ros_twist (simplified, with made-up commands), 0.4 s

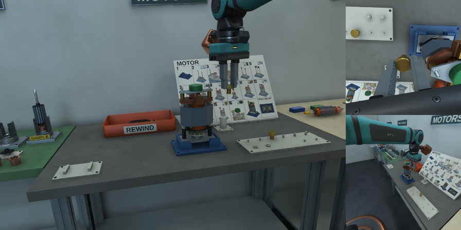R 643 -88 201, 0 -1 -100, 6 100 -1, 23. Base. Camera 110 379 313, 86 -43 -28, -47 -88 -6

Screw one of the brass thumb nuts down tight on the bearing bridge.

twist: {linear: {x: 0.087, y: 0.179, z: 0.092}, angular: {x: 0.00, y: -0.01, z: 0.72}}
gripper: {position: 0.000}
cmd_vel: {linear: {x: 0.000, y: 0.000}, angular: {z: 0.000}}
